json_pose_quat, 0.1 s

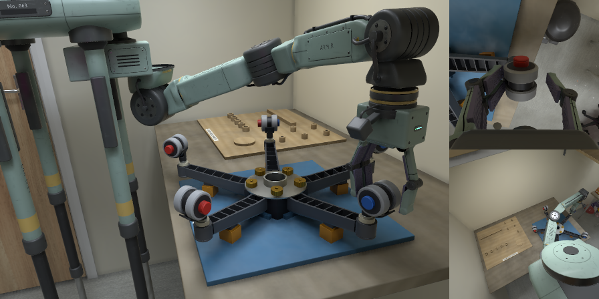R 549 -574 150, 0 -1 -100, 29 -96 1, 70. Base. Camera 198 -977 419, 21 91 -35, 97 -25 -6
{"arm": {"position": [0.549, -0.574, 0.150], "rotation": [0.006, 0.989, 0.149, 0.001], "gripper": 0.070}, "base": [0.000, 0.000, 0.000]}

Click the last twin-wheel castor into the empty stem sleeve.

{"arm": {"position": [0.548, -0.572, 0.151], "rotation": [0.001, 0.989, 0.150, 0.000]}}
